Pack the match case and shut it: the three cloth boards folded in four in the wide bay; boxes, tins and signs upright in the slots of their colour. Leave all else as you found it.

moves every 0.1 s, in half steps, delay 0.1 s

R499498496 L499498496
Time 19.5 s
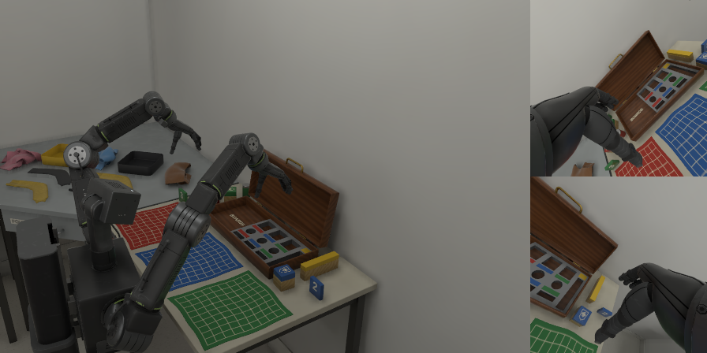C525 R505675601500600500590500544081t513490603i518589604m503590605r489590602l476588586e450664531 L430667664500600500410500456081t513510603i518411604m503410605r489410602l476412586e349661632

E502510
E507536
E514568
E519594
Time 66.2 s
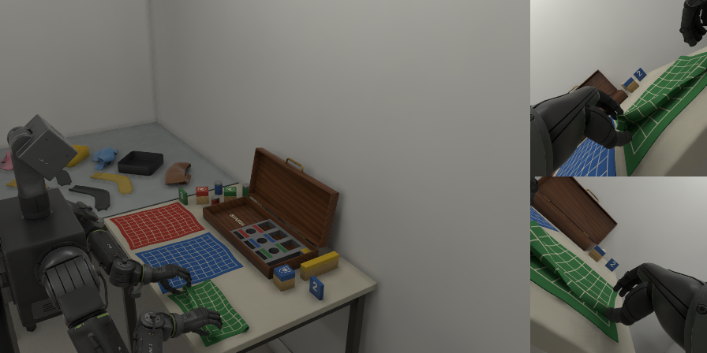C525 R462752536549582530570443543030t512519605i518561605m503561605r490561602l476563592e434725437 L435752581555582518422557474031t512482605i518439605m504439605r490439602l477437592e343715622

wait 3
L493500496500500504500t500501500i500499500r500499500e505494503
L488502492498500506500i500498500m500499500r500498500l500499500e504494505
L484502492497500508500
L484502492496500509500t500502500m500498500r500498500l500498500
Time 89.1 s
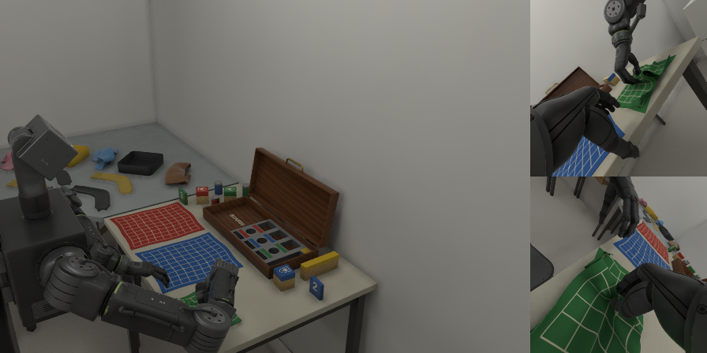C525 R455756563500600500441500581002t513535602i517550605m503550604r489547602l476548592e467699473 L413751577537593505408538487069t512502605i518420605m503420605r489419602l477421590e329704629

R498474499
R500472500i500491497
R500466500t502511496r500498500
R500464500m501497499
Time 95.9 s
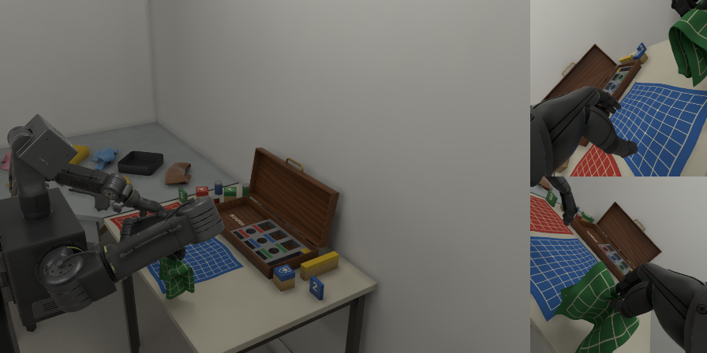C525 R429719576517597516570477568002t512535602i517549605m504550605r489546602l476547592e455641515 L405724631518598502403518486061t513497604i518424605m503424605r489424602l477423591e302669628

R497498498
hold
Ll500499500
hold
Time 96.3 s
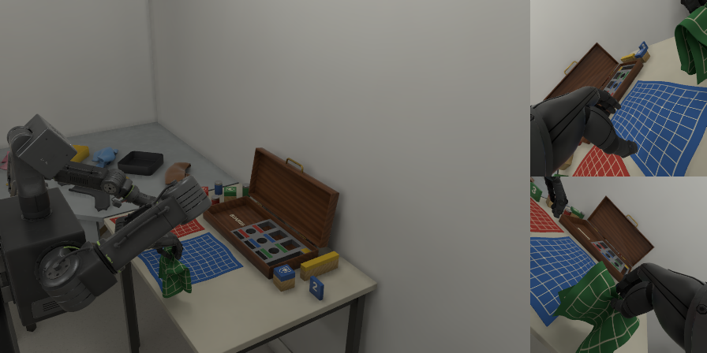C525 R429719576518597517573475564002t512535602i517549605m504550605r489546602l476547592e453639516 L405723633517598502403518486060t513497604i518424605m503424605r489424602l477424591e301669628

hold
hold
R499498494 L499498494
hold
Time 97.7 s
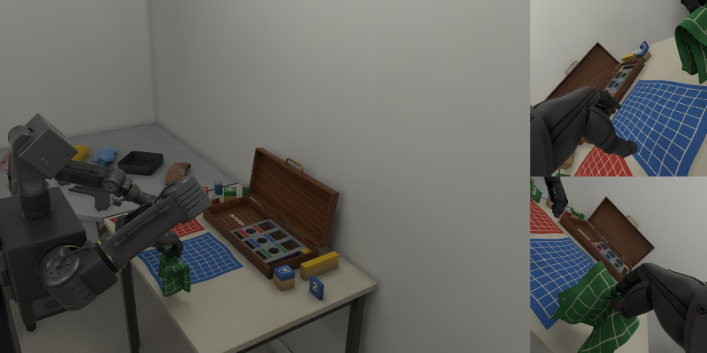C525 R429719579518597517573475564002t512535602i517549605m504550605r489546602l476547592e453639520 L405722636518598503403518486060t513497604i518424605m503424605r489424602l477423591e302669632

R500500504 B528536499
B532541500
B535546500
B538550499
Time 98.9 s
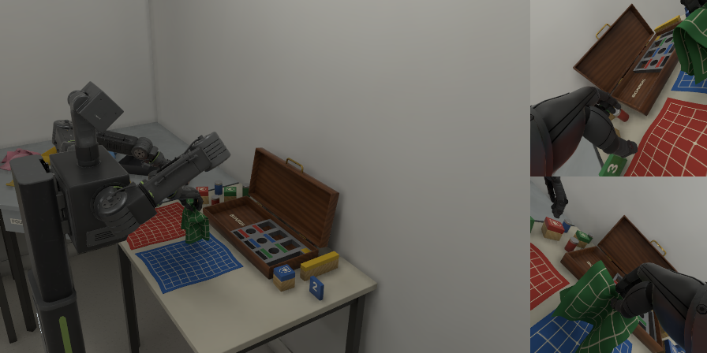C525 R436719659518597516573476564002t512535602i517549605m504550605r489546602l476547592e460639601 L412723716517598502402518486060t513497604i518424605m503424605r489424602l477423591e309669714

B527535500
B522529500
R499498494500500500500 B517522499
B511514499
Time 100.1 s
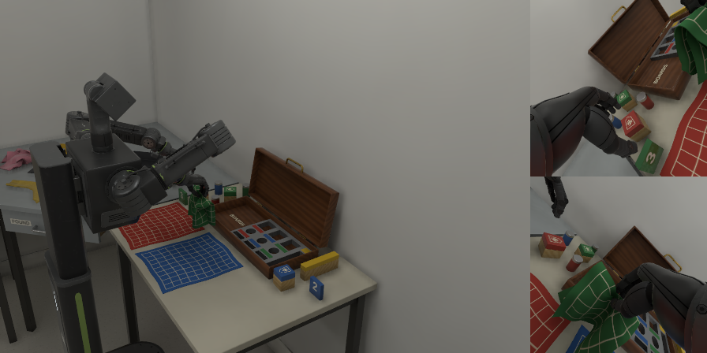C525 R438719680518597516573476563002t512535602i517549605m504550605r489546602l476547592e462639620 L415723737517598502402518487060t513497604i518424605m503424605r489424602l477423591e311669733

hold
hold
hold
hold
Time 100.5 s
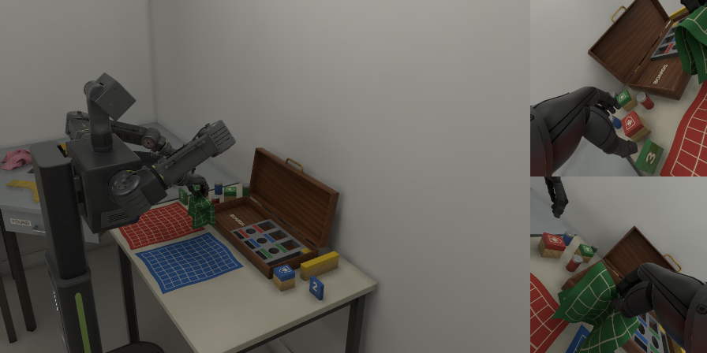C525 R438719679518597516573476563002t512535602i517549605m504550605r489546602l476547592e462639620 L415723736517598502402518487060t513497604i518424605m503424605r489424602l477423591e311669733

hold
hold
hold
hold
hold
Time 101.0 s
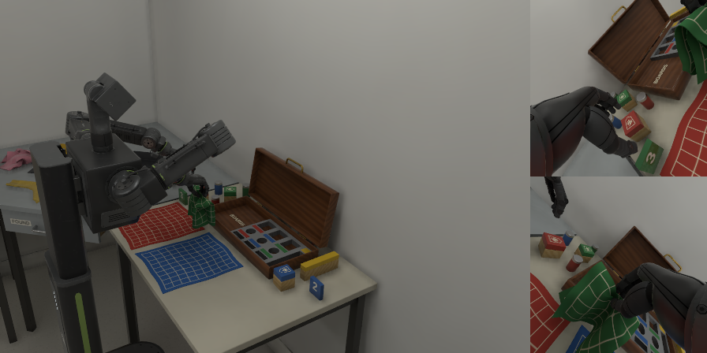C525 R438719680518597516573476563002t512535602i517549605m504550605r489546602l476547592e462639620 L415723736517598502402518487060t513497604i518424605m503424605r489424602l477423591e311669733

hold
R508504503499502502500e492492505
R517510511498504503500e486484508
R525514516497506505500e485488509
R526514519497508505500e493500507
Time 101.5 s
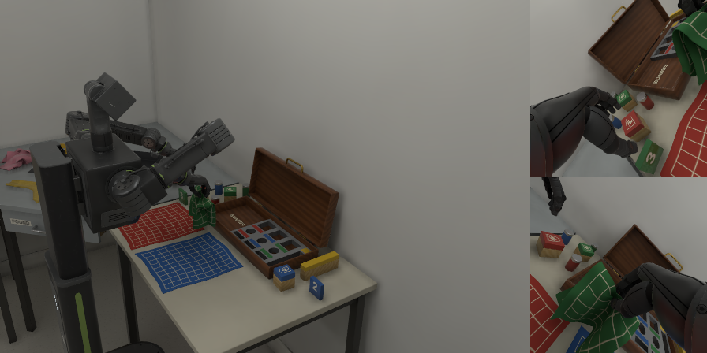C525 R439720681518597515574477563002t512535602i517549605m504550605r489546602l476547592e461638620 L415723736517598502402518487060t513497604i518424605m503424605r489424602l477423591e311669733

R529514518497508505500
R526514519497508505500
R527514517497506505500
R527516517497506505500
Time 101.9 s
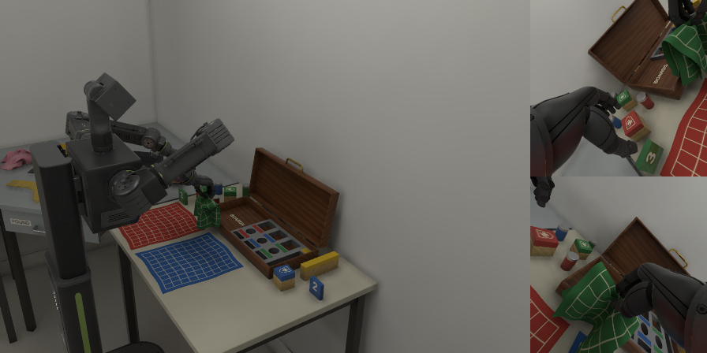C525 R444723684515598512578481560002t512535602i517549605m504550605r489546602l476547592e460638621 L415723736517598502402518487060t513497604i518424605m503424605r489424602l477423591e311669733

R525518516498506503500
R524520515498504503500e513530501
R523522512497504505500
R523522512497504505500
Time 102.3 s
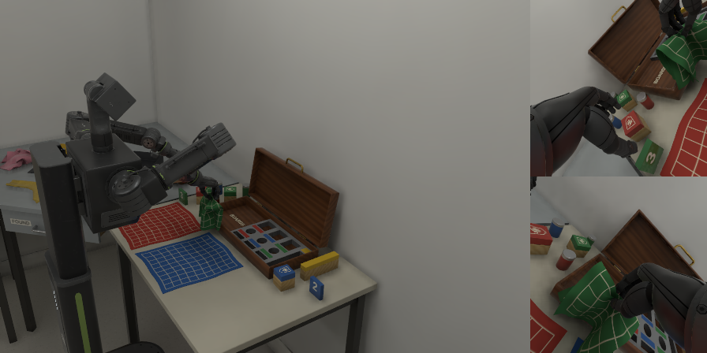C525 R448727688513599509580485558002t512535602i517549605m504550605r489546602l476547592e463643621 L415723737518598502402518487060t513497604i518424605m503424605r489424602l477423591e311669733

R523524512497504505500
R523524512497504505500
R523524512497504505500
R523524512
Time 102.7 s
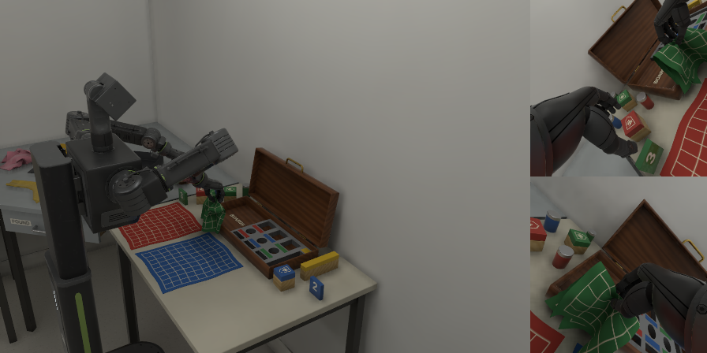C525 R452730690510599507582488556002t512535602i517549605m504550605r489546602l476547592e464646621 L415723736517598502402518487060t513497604i518424605m503424605r489424602l477423591e311669733

R522522514498504503500
R522524514498504503500e508532503
R523522512497502505500e510536499
R525522513497500505500e513538494
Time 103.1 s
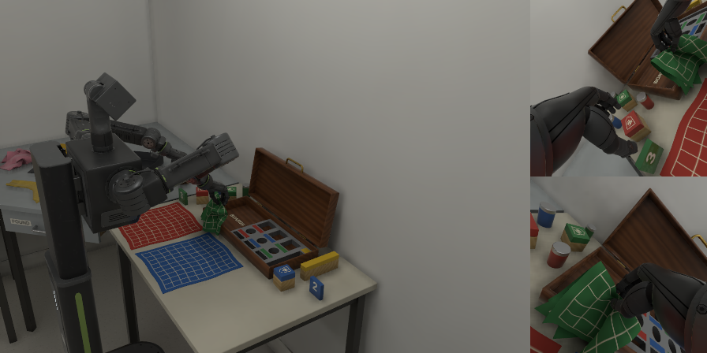C525 R456734692508600505583491555002t512535602i517549605m504550605r489546602l476547592e464650622 L415723737518598502402518487060t513497604i518424605m503424605r489424602l477423591e311669733

R525520513497500505500e513540494
R526520514e512542496
R526520514500500504500e510538495
R526520514498500506500e509536494
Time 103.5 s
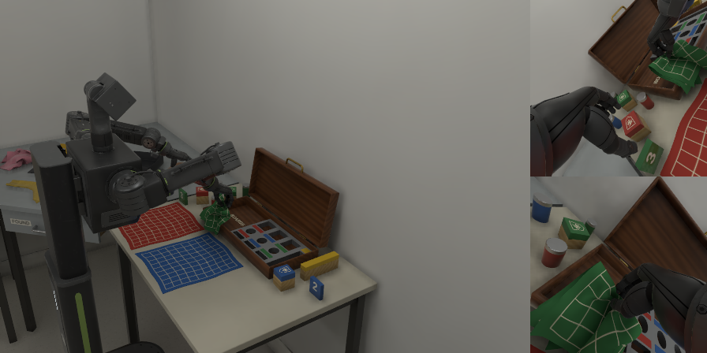C525 R460739695505600502583495555002t512535603i517549605m504550605r489546602l476547592e467658621 L415723736518598502402518487060t513497604i518424605m503424605r489424602l477423591e311669733

R525522513e507540497
R525522513497500505500e504542500
R525520513497500505500e504538498
R526520514e502538501
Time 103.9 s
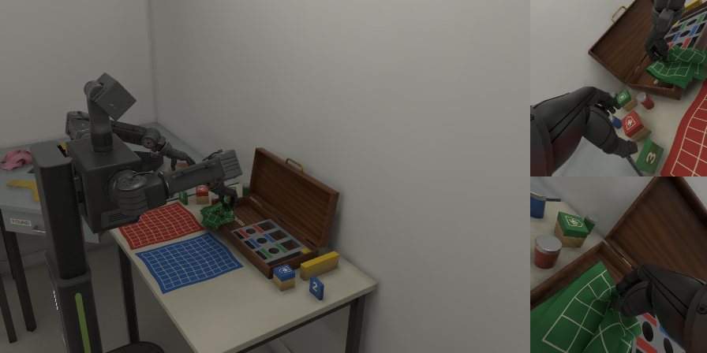C525 R464742698502600501584498555002t512535603i517549605m504550605r489546602l476547592e468663621 L415723737518598502402518487060t513497604i518424605m503424605r489424602l477423591e311669733

R525520513498500503500e500538500
R525518513498500503500e498536503
R525518513498500503500
R525518513500500504500
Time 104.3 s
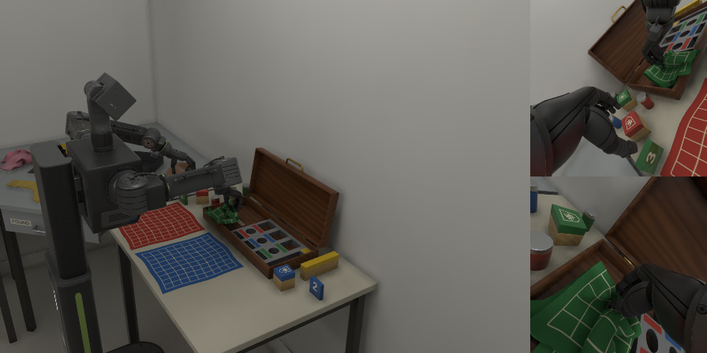C525 R468745700499600499583501555002t512535603i517549605m504550605r489546602l476547592e468669621 L415723737518598502402518487060t513497604i518424605m503424605r489424602l477423591e311669733

R525516513500502504500i500491497
R525516513500500504500
R526516514498500503500
R525516513498500503500t502512495
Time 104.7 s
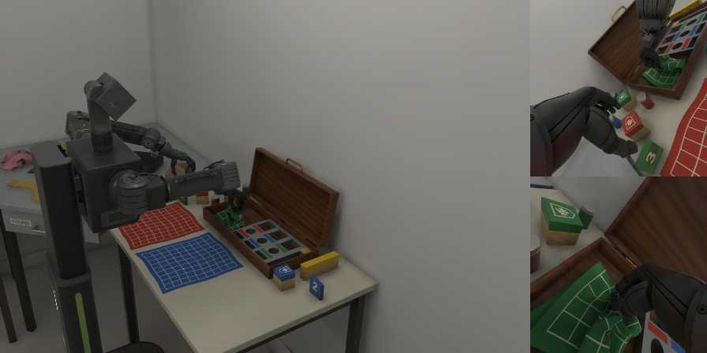C525 R472748703496600498584504555002t512535603i518549605m504550605r489546602l476547592e467673622 L415723736517598502402518487060t513497604i518424605m503424605r489424602l477423591e311669733

R525516513498500503500
R525516513r501498500
R522512514498500503500
R520510513
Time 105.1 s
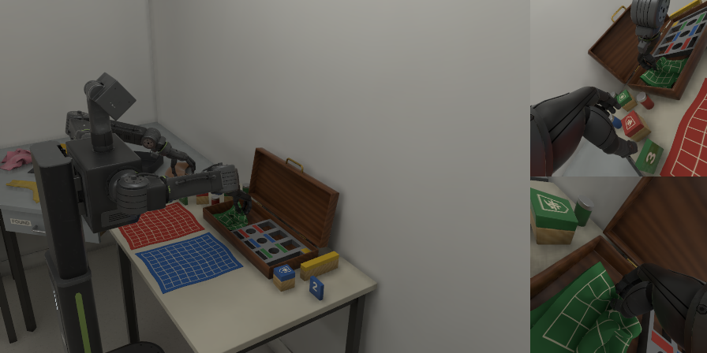C525 R476751706494600496583507555002t512535603i518549605m504550605r489546603l476547592e465676624 L415723736517598502402518487060t513497604i518424605m503424605r489424602l477423591e311669733

R520506510498500503500e487526509
R518506509498500503500r500499499e486526510
R518506509500500504500e486528510
R518506509500500504500e485526509
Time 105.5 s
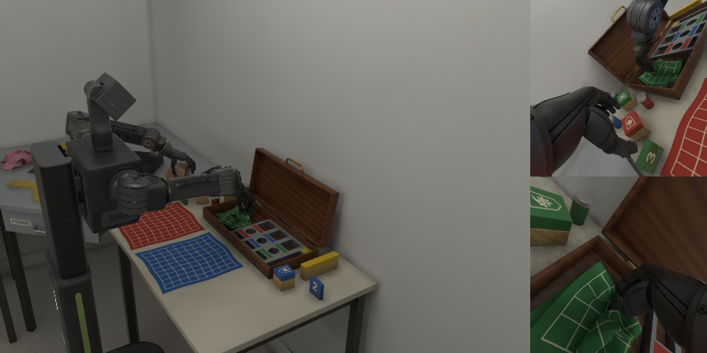C525 R480753708492599494583510555002t512535603i518549605m504550605r490545602l476547592e462680626 L415723737517598502402518487060t513497604i518424605m503424605r489424602l477423591e311669733

R516506508498500503500e483526513
R516506508498500503500e480526516
R518506509498500503500e476524516
R518506509e475522517
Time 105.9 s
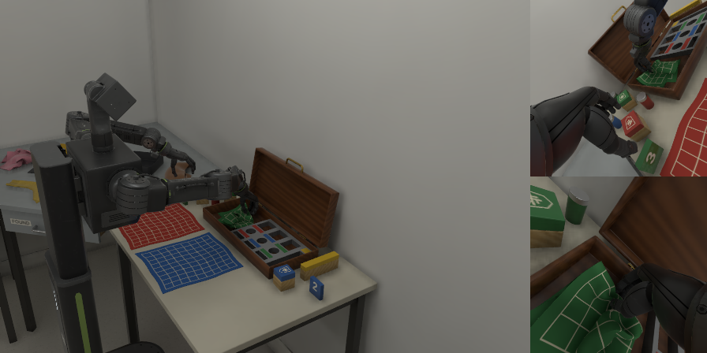C525 R483754710489599493583513555002t512535603i518549605m504550605r490545602l476547592e461684627 L415723737517598502402518487060t513497604i518424605m503424605r489424602l477423591e311669733

R511504505499502502500
hold
Rl501499500
R504500498500500500500
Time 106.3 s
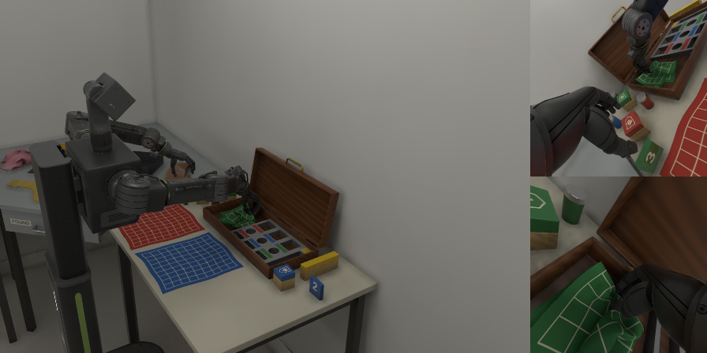C525 R484755711488599492583514554002t512534603i518549605m504549605r490545602l476547592e458686629 L414722736518598502402518487060t513497604i518424605m503424605r489424602l477423591e311669733

Ri499491497
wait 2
Rt503513495
Rt502512496i499492497m500497499l500501500
Rt502505499i499496499m500499500r500502500l499503500
Rt501495501i500503500m499503500r500507500l499508500
Rt501492501i500504500m499505500r500508500l500508500
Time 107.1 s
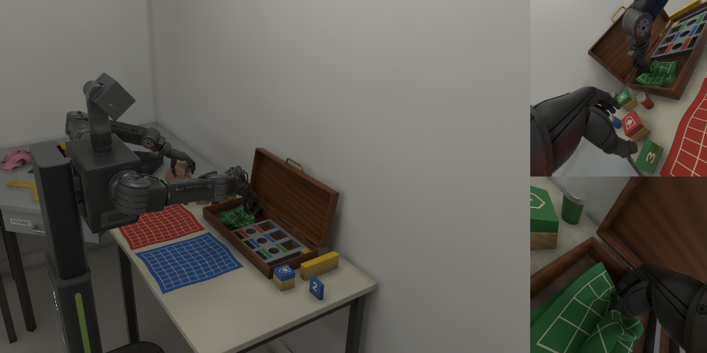C525 R484755711489599493583514554003t512533603i517549605m504548605r490546602l477547592e458686629 L415723736518598502402518487060t513497604i518424605m503424605r489424602l477423591e311669733

Rt501491501i500505500l500506500
Ri500503500m500507501
Rt500498500m500508501l500501500
Rm500509502
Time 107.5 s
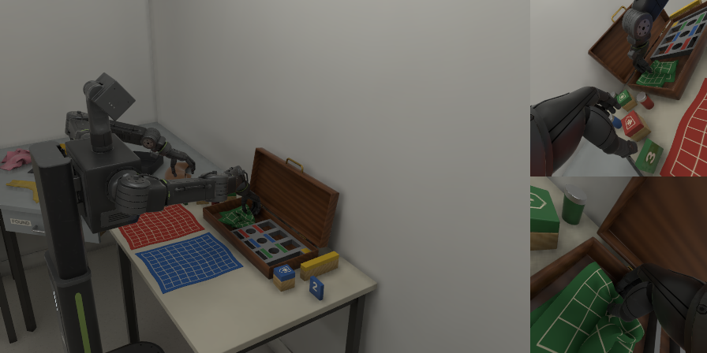C525 R484755711489599493583514554013t513525604i517553605m504548604r490554602l477555592e458686629 L414723736518598502402518487060t513497604i518424605m503424605r489424602l477423591e311669733

Rt500498500i500502500m499513502r500502500l500503500
Rt500498500m499514502
Rm499514501
Rm500512501
